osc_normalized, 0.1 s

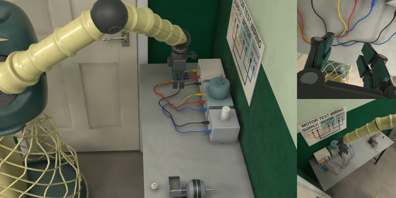R 787 -46 188, 0 0 -100, -11 -99 0, 60. Camera 458 -1335 1323, 11 72 -69, 99 -15 0

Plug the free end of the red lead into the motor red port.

done
